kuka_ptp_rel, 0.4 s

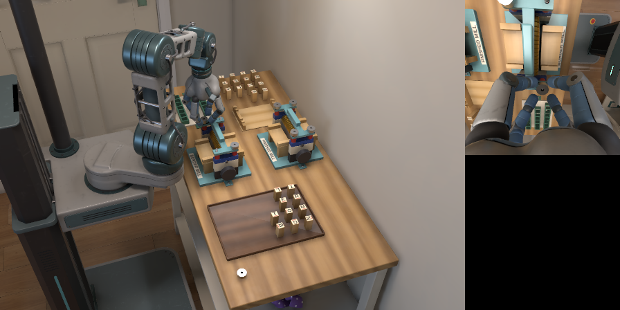R joints 31 -79 -9 129 0 59 -88, 376 112 147, 0 0 -100, -72 69 0, 33, tips 0 -26 157, 26 0 157, 0 26 157, -26 0 157. Torso joints 588. Base. Camera 52 -1112 1141, 24 70 -68, 95 -32 0

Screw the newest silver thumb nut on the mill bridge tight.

PTP_REL {A1 1.06, A2 -0.96, A3 1.36, A4 -0.42, A5 -0.35, A6 -0.62, A7 -47.86}
GRIP(31.0)
SET_thumb({thumb_x 0.0, thumb_y 1.6, thumb_z 0.4})
SET_index({index_x -1.7, index_y 0.0, index_z 0.2})
SET_middle({middle_x 0.0, middle_y -2.7, middle_z -0.1})
SET_ring({ring_x 2.4, ring_y 0.0, ring_z 0.1})
